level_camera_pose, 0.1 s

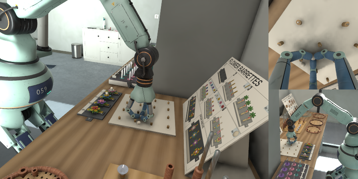R 56 374 558, 1 100 0, 99 -1 11, 7, tips 0 -11 131, 10 6 132, -10 5 132. Base. Camera 383, 3 41 91, 100 -8 0
R514594389501600500599499511007t500500500i500500500m500500500 B500500500

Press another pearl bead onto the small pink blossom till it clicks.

R514593389501600500599499511000t500513490i480489482m520489482
